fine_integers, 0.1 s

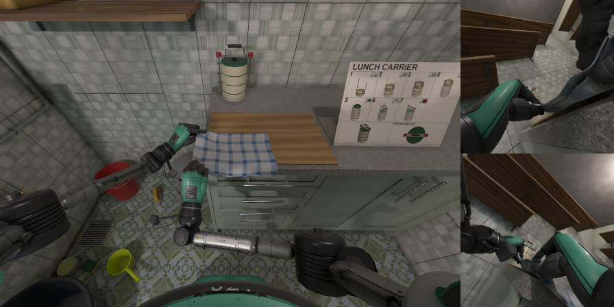R 463 120 940, 97 -5 -25, 25 -6 97, 0, tips 15 38 125, 17 51 126, 7 45 63, -10 41 57, -22 41 52. L 619 110 945, 62 -70 -36, -22 28 -93, 0, tips 15 -41 126, 17 -54 126, 6 -44 65, -10 -41 58, -22 -41 52. Base. Head 0 45. Camera 101 0 1389, 67 0 -74, 0 -100 0
46317,11978,93982,14595,13241,10804,0,1515,3766,12465,1657,5143,12557,660,4451,6328,-1014,4104,5701,-2157,4128,5156,61893,10953,94480,-7941,21568,-14713,0,1541,-4085,12601,1701,-5426,12638,624,-4387,6461,-1007,-4093,5773,-2186,-4089,5248,0,0,0,0,7857

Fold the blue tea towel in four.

46329,11470,95127,15441,12884,11476,0,1693,5757,11731,2029,3220,11725,660,4468,6330,-1011,4251,5604,-2119,4130,5137,61793,10359,95617,-7622,22056,-13664,0,1682,-6470,11691,2014,-3071,11659,623,-4486,6309,-1006,-4181,5597,-2164,-4121,5141,11,-3,0,-4,7856
